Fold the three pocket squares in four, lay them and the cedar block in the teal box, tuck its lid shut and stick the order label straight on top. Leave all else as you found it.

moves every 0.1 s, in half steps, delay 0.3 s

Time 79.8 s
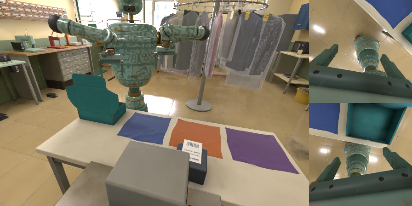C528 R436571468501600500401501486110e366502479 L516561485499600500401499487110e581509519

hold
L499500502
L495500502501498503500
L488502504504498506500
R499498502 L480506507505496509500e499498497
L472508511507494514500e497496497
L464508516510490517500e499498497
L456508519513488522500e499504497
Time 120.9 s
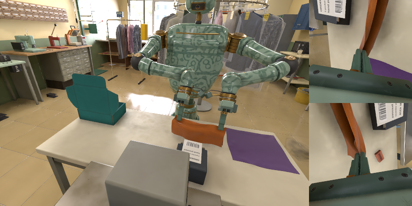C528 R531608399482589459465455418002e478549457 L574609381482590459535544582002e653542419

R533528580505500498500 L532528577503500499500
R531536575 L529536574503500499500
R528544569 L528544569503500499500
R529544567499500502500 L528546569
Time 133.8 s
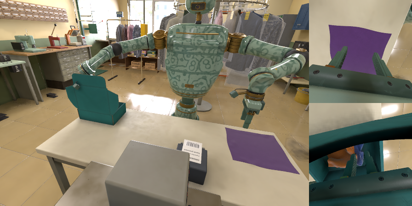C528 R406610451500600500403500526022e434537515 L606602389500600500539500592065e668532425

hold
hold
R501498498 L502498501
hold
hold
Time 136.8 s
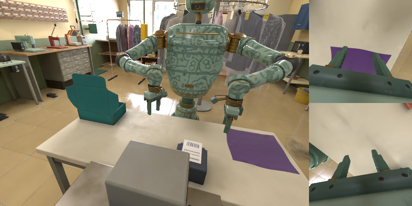C528 R505609422499600500434500425057e456550474 L585611391500600500536500593065e651539417

R595512460498468499500 L481508503
R582510466498472499500 L482508502e483498495
R564506474498478499500 L487504501500498500500
R539504483498486499500 L491500501
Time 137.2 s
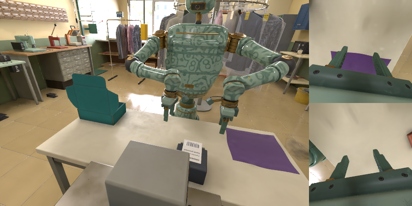C528 R525612413499600500454500411064e473553462 L581613392500600500536500593065e647540417

R516502493
L499500502
hold
hold
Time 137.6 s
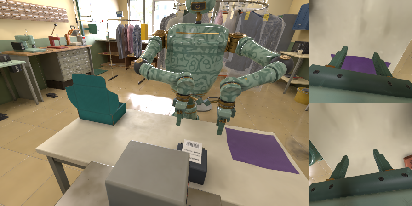C528 R535613409499600500465500406064e482554458 L579613392500600500535500593065e645539416

hold
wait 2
R497498501
hold
hold
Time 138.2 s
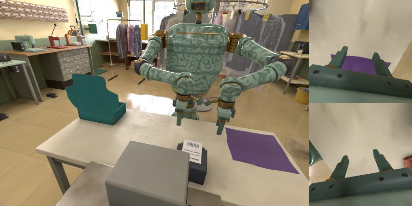C528 R534613409500600500464500407064e482554458 L579613392500600500535500593065e645539416

hold
B500502500
B500508500
R502500501 B500516500
B500525500
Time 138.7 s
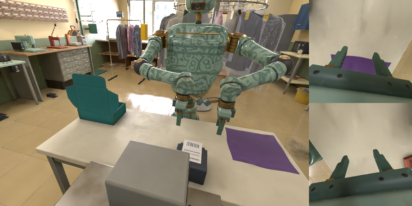C528 R534613409500600500464500407064e482554458 L579613392500600500535500593065e646539416

B499533500
B499540500
B499546500
B500550500
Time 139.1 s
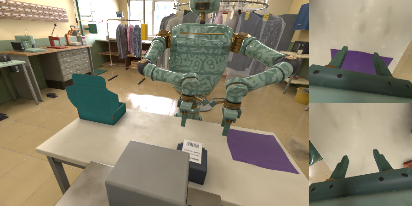C528 R544613406500600500464500407064e491554455 L588613389501600500535500593065e655539413

B499553500
B499555500
B499555499
B500554500
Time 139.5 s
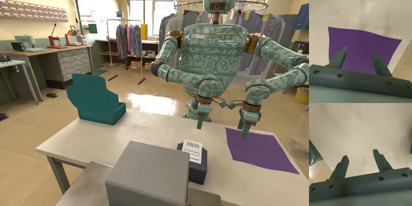C528 R567613400500600500464500407064e512554450 L612614383500600500535500594065e676539408

B499551500
B499546500
B499541500
B500535500
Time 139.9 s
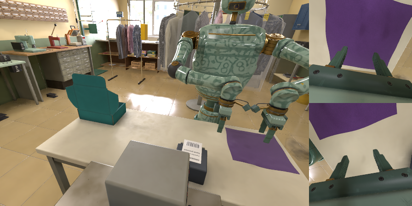C528 R587613394500600500464500407064e534554444 L632614377500600500536500593065e698539401

B500527500
B500519500
B500510500
hold
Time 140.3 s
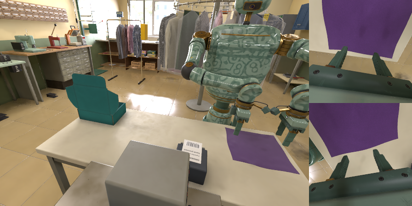C528 R602613390499600500464500407064e549554439 L647614373500600500536500593065e713539397

hold
R497514501 L497512501
R499528502 L499528502
R499542502500498500500 L499544504
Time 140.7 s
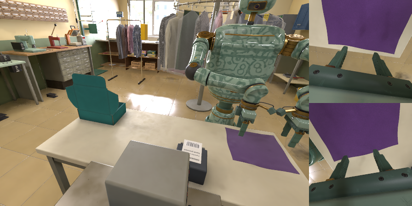C528 R604613390500600500464500407064e552554439 L649613373500600500536500593065e715539397

R497550503 L497550503500498500500
R495556502500498500500 L495554507
R497552503 L498552506
R499542504 L499542504
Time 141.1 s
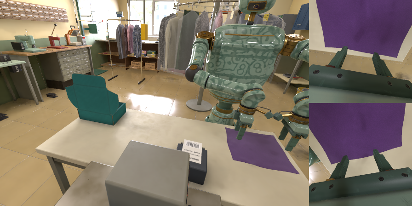C528 R603623390500600500465500406064e553558441 L648624373501600501535499594065e713544398

R499530502500498500488 L497530501497498501487
R498514499 L497516503
R500508500500500500490 L499508504500500500490
R500508500500500500490 L500508500500500500490
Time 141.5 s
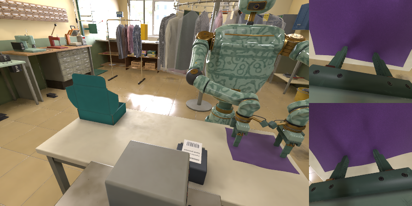C528 R603631390500600500466500406059e555563442 L647631374500600500534500594055e711550399

R497508501500500500490 L501506498500500500490
R496508500500500500490 L503506499500500500490
R495508502500502500490 L503506499500500500490
R495508502500502500490 L503506497500500500490
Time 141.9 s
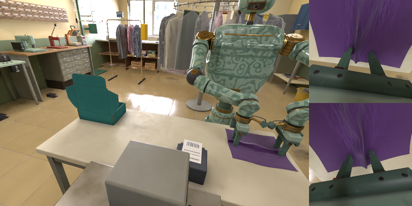C528 R603631390500600500466500406040e556563442 L647631374501600500534500594035e710550399

R495508502500500500490 L503506497500500500490
R495508502502500501490 L505506498500500500490
R495508502502500501490 L504506500500500500492
R495504502499500502493 L504504500500500500493
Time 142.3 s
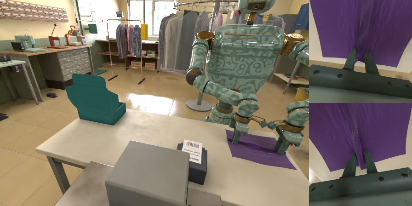C528 R603631390501600500466500406020e555563443 L647631374500600500534500594016e711550399

R495502502499500502494 L504500500
R497500501502500501494 L504498500
R497494501500500500494 L503494499498500499495
R498476499495500502495 L501476498495500502500
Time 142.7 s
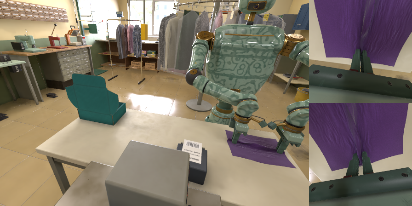C528 R602630390500600500466500406011e554563443 L648631374500600500534500594004e711550399

R499456497490502504500 L498454499490500503500
R498434493487500506500 L496432494485500505500
R497422486483500506500 L494420489483500506500
R494418478477500508500 L490418481477500508500
